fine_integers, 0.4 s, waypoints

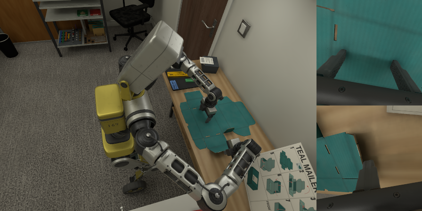R 479 -283 54, 1 27 -96, -1 -96 -27, 0. L 480 -11 15, 1 0 -100, -1 -100 0, 90. Base. Camera -23 -491 919, 21 55 -81, 96 -26 7
47869,-28258,5428,-28689,202,-158,0,47998,-1121,1480,-31412,83,-81,9000,0,0,0

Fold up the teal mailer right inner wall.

47992,-21761,3538,-29195,152,-13,0,47992,-1123,276,-31416,210,-32,9001,6,27,9
